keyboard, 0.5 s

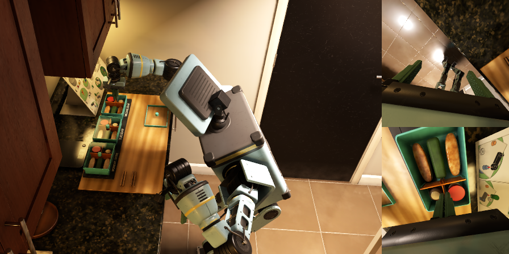R -323 1383 1724, 1 100 0, -100 1 4, 2. L 17 1238 906, 0 100 0, -50 0 86, 110. Base. Camera 1446, 4 67 74, 100 -6 0

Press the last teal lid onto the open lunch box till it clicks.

R> r4 z11
